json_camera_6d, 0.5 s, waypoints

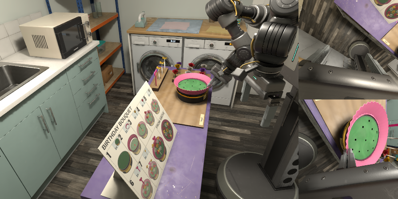R 344 -81 1215, -45 59 67, -79 -61 2, 1. L 307 28 628, 4 82 57, -11 -56 82, 110. Camera 739, -4 -82 -57
{"right": {"position": [0.344, -0.081, 1.215], "rotation": [-0.423, 0.521, -0.741, -0.788, -0.615, 0.018], "gripper": 0.001}, "left": {"position": [0.307, 0.028, 0.628], "rotation": [-0.994, 0.093, -0.065, -0.106, -0.560, 0.822], "gripper": 0.110}}

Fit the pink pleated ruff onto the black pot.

{"right": {"position": [0.345, -0.066, 1.225], "rotation": [-0.424, 0.524, -0.739, -0.766, -0.642, -0.015], "gripper": 0.000}, "left": {"position": [0.308, 0.029, 0.627], "rotation": [-0.994, 0.093, -0.065, -0.106, -0.560, 0.822], "gripper": 0.110}}
